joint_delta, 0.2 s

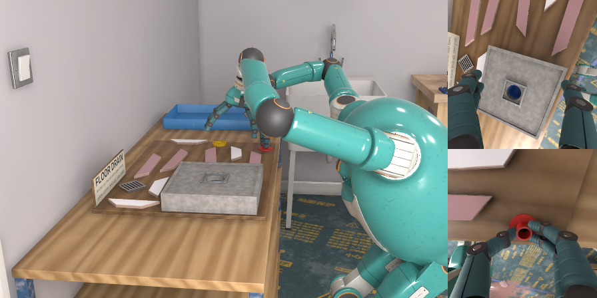R joints 111 122 -78 129 -73 85 -57, 354 -410 36, -1 -1 -100, -2 -100 1, 16, tips 0 -16 145, 12 17 146, -12 17 146. L joints 135 42 -62 94 -83 93 -91, 492 -60 194, 25 -23 -94, -97 -10 -24, 126, tips 0 75 145, 12 -74 147, -12 -74 147. Torso joints 345. Base. Camera 526 1459 628, -1 -95 -31, -100 1 -2

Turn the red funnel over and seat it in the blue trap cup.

R499500499500499499500485t500513493i500488496m500488496 L511490490501492501500500 B500500500
